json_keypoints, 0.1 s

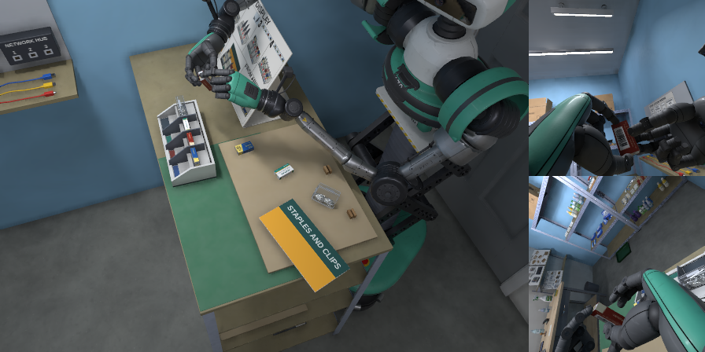R 594 -187 1137, 11 99 -7, 89 -13 -43, 30, tips 15 24 124, 24 69 125, 6 69 125, -10 40 66, -22 39 60. L 587 -156 1142, 73 -62 -29, -44 -9 -89, 31, tips 15 -14 124, 15 -76 125, 6 -45 63, -10 -43 56, -22 -42 50. Base. Camera 756 674 1926, -21 -53 -82, -94 34 3
{"right": {"points": [580.8, -305.7, 1144.9, 572.0, -183.5, 1147.3, 616.6, -190.1, 1125.7], "thumb": [14.6, 24.4, 124.4], "index": [23.6, 69.2, 125.5], "middle": [6.0, 69.4, 125.3], "ring": [-10.2, 40.2, 66.0], "little": [-21.6, 39.1, 59.6]}, "left": {"points": [500.3, -81.6, 1176.8, 576.1, -158.8, 1118.9, 598.7, -153.9, 1164.8], "thumb": [14.9, -14.0, 124.3], "index": [15.4, -76.0, 125.4], "middle": [6.3, -44.8, 62.7], "ring": [-9.9, -42.9, 55.7], "little": [-21.9, -41.9, 50.4]}, "base": [0.0, 0.0, 0.000]}

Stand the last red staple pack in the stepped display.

{"right": {"points": [581.4, -293.5, 1144.7, 572.7, -171.2, 1147.1, 617.5, -177.9, 1125.5], "thumb": [14.7, 24.6, 124.4], "index": [23.6, 69.3, 125.5], "middle": [6.0, 69.5, 125.3], "ring": [-10.2, 40.2, 65.9], "little": [-21.4, 39.1, 59.5]}, "left": {"points": [500.3, -81.8, 1176.8, 579.5, -158.2, 1125.8, 595.3, -154.8, 1158.0], "thumb": [15.8, -27.7, 123.3], "index": [16.0, -62.6, 123.2], "ring": [-10.2, -42.2, 56.0], "little": [-21.5, -41.9, 50.3]}, "base": [0.0, -0.1, 0.000]}
